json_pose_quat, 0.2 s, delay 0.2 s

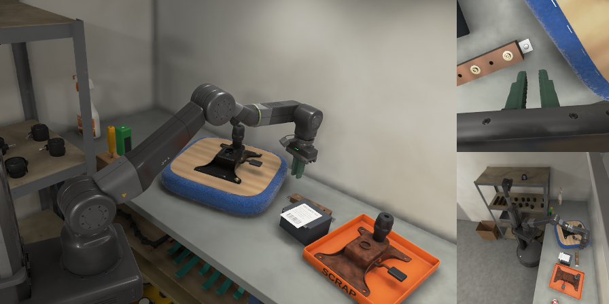R 792 46 1029, 0 0 -100, -9 100 0, 15. Base. Camera -21 -822 1711, 45 76 -47, 88 -46 9
{"arm": {"position": [0.792, 0.046, 1.029], "rotation": [0.001, 0.047, -0.999, -0.002], "gripper": 0.015}, "base": [0.000, 0.000, 0.000]}

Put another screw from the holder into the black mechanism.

{"arm": {"position": [0.808, -0.043, 1.004], "rotation": [0.001, -0.003, -1.000, 0.001]}}
